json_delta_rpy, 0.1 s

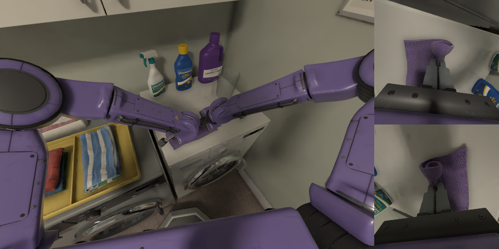R 524 -144 44, 46 16 -87, -82 -28 -49, 7. L 478 -12 43, 46 16 -87, 82 29 49, 7. Base. Head -8 52. Camera 124 -10 565, 61 -9 -79, -14 -99 0

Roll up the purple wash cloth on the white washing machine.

{"right": {"position": {"x": -3.8, "y": -0.8, "z": -2.6}, "rotation": {"roll": 1.0, "pitch": -2.8, "yaw": 0.1}}, "left": {"position": {"x": -3.9, "y": -1.4, "z": -2.2}, "rotation": {"roll": 1.0, "pitch": -2.9, "yaw": -0.1}, "grip": 0.06}}
